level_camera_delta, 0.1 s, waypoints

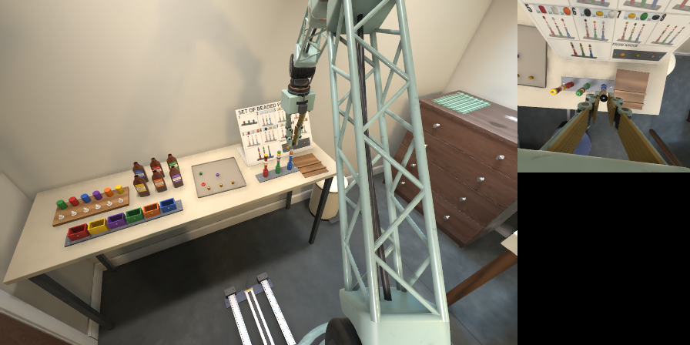R 163 616 916, 0 100 0, 94 0 34, 19. Camera 803, 0 67 74, 100 0 0

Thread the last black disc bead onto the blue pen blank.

R500520500500500500496
